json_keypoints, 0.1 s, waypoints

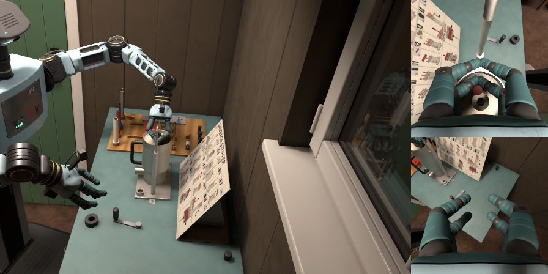R 534 -291 1147, 46 54 -71, 76 -64 0, 28, tips 19 -22 131, 19 22 131, -19 22 131, -19 -23 131. L 549 154 1026, 14 -59 -80, -95 -30 5, 0, tips 18 6 126, 19 -5 125, -19 -6 128, -19 2 126. Base. Camera 918 -950 1870, -14 81 -57, 96 26 13
{"right": {"points": [479.8, -355.3, 1231.8, 516.0, -275.2, 1146.6, 553.0, -306.4, 1146.7], "thumb": [18.7, -22.2, 130.9], "index": [18.6, 22.3, 130.8], "middle": [-18.6, 22.2, 130.8], "ring": [-18.6, -22.6, 130.9]}, "left": {"points": [531.8, 224.1, 1122.0, 539.2, 150.6, 1027.0, 558.3, 156.6, 1026.0], "thumb": [18.4, 6.2, 126.2], "index": [18.6, -4.6, 124.6], "middle": [-18.6, -6.2, 127.8], "ring": [-18.6, 2.2, 125.9]}, "base": [0.0, 0.0, 0.000]}

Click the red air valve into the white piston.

{"right": {"points": [479.4, -354.6, 1232.1, 515.6, -274.4, 1146.9, 552.7, -305.8, 1147.1], "thumb": [18.7, -21.9, 130.9], "index": [18.6, 23.1, 130.7], "middle": [-18.6, 22.9, 131.0]}, "left": {"points": [531.0, 225.3, 1122.9, 538.4, 151.7, 1027.8, 557.5, 157.7, 1026.8], "thumb": [18.3, 10.8, 127.8], "index": [18.6, -9.3, 126.0], "middle": [-18.6, -2.2, 125.1], "ring": [-18.6, 1.6, 123.9]}}
